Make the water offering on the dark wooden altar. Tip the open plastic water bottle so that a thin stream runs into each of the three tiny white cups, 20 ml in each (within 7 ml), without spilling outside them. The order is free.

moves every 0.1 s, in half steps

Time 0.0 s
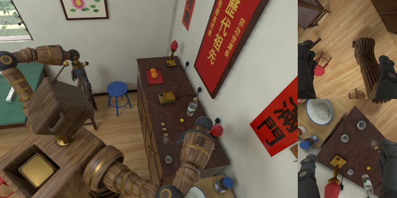C550 R566713346500600500418500557126t500425645i523574647m500574647r477574647e521657272 L386719474500600500582500443126t500576645i523426647m500426647r477426647e327632418

hold
hold
R497504506504500503500
R493512517509500506500
R488520526513500506500
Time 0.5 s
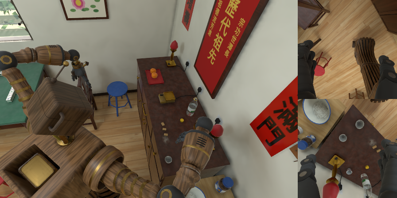C550 R565714347498600503418496557126t500425645i523574647m500574647r477574647e522658272 L386719474500600500582500443126t500576645i523426647m500426647r477426647e327632418

R482524536518502511500
R478528547524502514500
R473532556530502517500
R465530563533506522500
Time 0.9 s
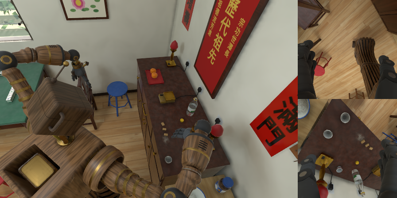C550 R560720358488597521420478556126t500425645i523574647m500574647r477574647e525663271 L386719474500600500582500443126t500576645i523426647m500426647r477426647e327632418

R462526571536508526500
R459522576540510529500
R457516580544514531500
R456506582545518536500
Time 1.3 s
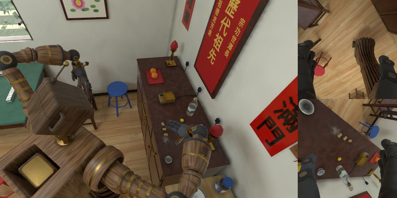C550 R550725376471582549433446551126t500425645i523574647m500574647r477574647e530673270 L386719474500600500582500443126t500576645i523426647m500426647r477426647e327632418

R459498580544522542500
R463490577545526546500
R472482572543530547500
R483476566540534551500
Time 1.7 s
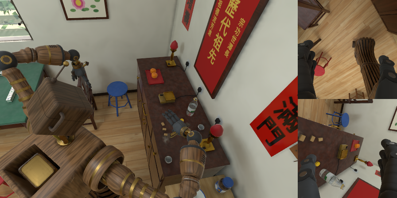C550 R542723393462550578466414538126t500425645i523574647m500574647r477574647e534688268 L386719474500600500582500443126t500576645i523426647m500426647r477426647e327632418

R493476558538536555500e509590495
R502478549535536558500e505586497
R514484541529538559500e501582496 Le500500500
R523494532525538561500e496582497
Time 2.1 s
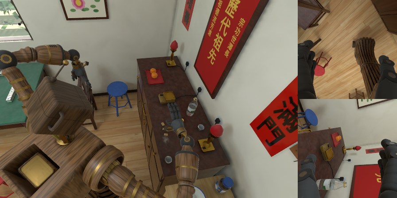C550 R543717405473513595515403518126t500425645i523574647m500574647r477574647e535706267 L386719474500600500582500443126t500576645i523426647m500426647r477426647e327631418

R527502523521536560500e496584499
R530512517515536559500
R531524511509534560500
R528534504507530558500
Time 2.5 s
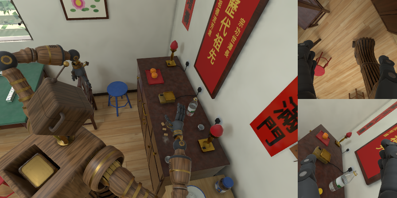C550 R550720409498495600560420497126t500425645i523574647m500574647r477574647e533723267 L386719474500600500582500443126t500576645i523426647m500426647r477426647e327632418

R522540502504528553500
R516546501500526551500
R511548498498522548500
R507548497497518542500
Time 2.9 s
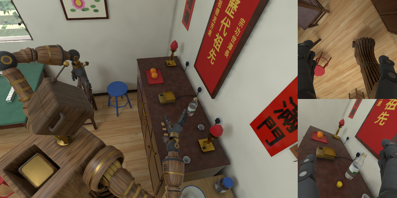C550 R555730409520498598585450482126t500425645i523574647m500574647r477574647e529737267 L386719474500600500582500443126t500576645i523426647m500426647r477426647e327632418

R503546496496514538500
R499542496495512532500
R495534495496510526500
R494526497496508522500
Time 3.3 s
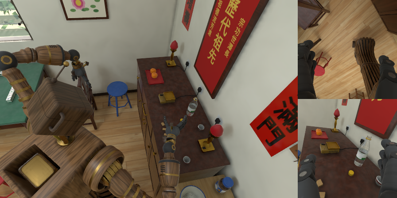C550 R555740408528506596593472474126t500425645i523574647m500574647r477574647e526745268 L386719474500600500582500443126t500576645i523426647m500426647r477426647e327632418

R496520497497504516500
R496512497499502508500
hold
R500500500
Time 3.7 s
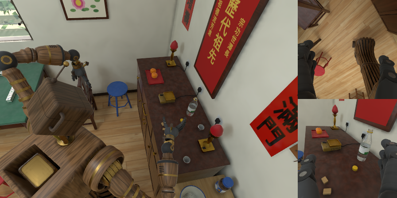C550 R554743408530510595594479472126t500425645i523574647m500574647r477574647e525747268 L386719474500600500582500443126t500576645i523426647m500426647r477426647e327632418

hold
hold
R506498501500504500500
R514494500502506498500
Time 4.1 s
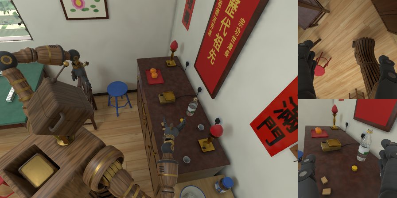C550 R555743408531510595593479471126t500425645i523574647m500574647r477574647e524748269 L386719474500600500582500443126t500576645i523426647m500426647r477426647e327632418

R524492502505512497500
R536490506507518495500
R545488509509524495500
R551486512511528498500
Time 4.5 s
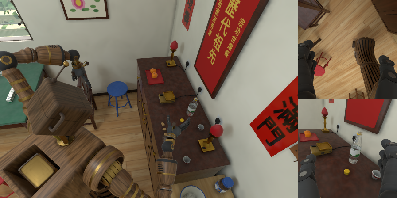C550 R563741409543504590588478459126t500425645i523574647m500574647r477574647e520759275 L386719473500600500582500443126t500576645i523426647m500426647r477426647e327632418

R552488517510532500500
R547490520510534502500
R538494526508536503500
R531494535507536507500
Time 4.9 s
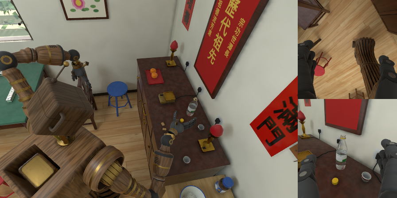C550 R574739413564499577575482437126t500425645i523574647m500574647r477574647e510778297 L386719473500600500582500443126t500576645i523426647m500426647r477426647e327632418

R517494545506532513500
R501492555505530517500
R484488562503526521500
R469484566500520522500
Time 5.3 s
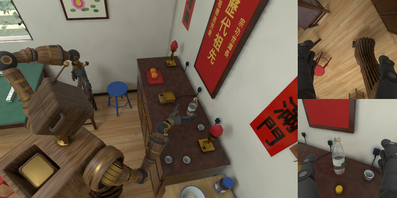C550 R575737425580506560560493421126t500425645i523574647m500574647r477574647e495786331 L386719474500600500582500443126t500576645i523426647m500426647r477426647e327632418

R464482559499514518500
R464482549497510516500
R473486532498506512500
R480492521499502506500 L500498498
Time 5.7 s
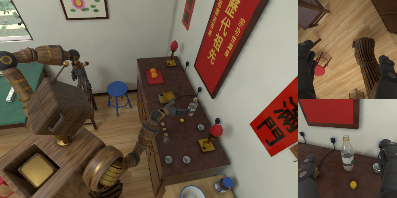C550 R568734435583516553554499416126t500425645i523574647m500574647r477574647e483782353 L385719474500600500582500443126t500576645i523426647m500426647r477426647e327632418

R490496511
R500498502502500502500
hold
R500498498500500500500
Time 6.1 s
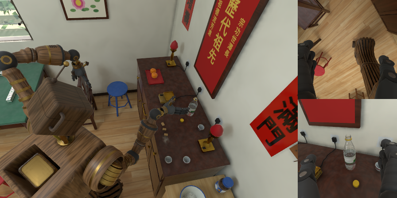C550 R567734437583518553554500416126t500425645i523574647m500574647r477574647e481781355 L386719474500600500582500443126t500576645i523426647m500426647r477426647e327632418

R500500498t500504500i500496500m500496500r500496500
R504506501t500512500i500488500m500488500r500488500
R511514506
R520528511t500510499i500490499m500490499r500490499
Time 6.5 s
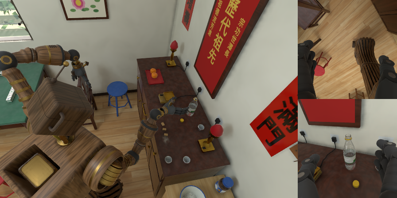C550 R568735438583518553554500416112t500434646i523563647m500563647r477563647e482782355 L386719474500600500582500443126t500576645i523426647m500426647r477426647e327632418

R528540515t500507499i500496499m500496499r500496499
R536552518t500506500i500496500m500496500r500496500
R539558522t500498500
R541562525t500505502i500493501m500493501r500493501
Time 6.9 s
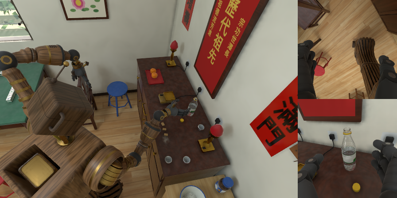C550 R575746442583518553554500416100t500440645i523558647m500558647r477558647e486782352 L386719474500600500582500443126t500576645i523426647m500426647r477426647e327632418

R543562525t500502500i500498500m500498500r500498500
R543562525i500499500m500499500r500499500
R541560525t500510500i500495500m500495500r500495500
R535554520t500500499i500499500m500499500r500499500
